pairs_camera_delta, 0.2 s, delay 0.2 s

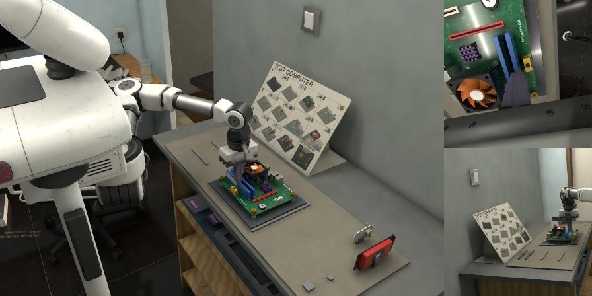R 51 94 1212, 1 83 55, -86 29 -42, 0. Base. Camera 827, 0 -84 -55

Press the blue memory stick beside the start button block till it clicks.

position x=+0 y=+1 z=+1 rotation rx=-0.3 ry=-0.2 rz=+0.3 grip=+1 | base forward=+0 left=+0 turn_left=+0.0
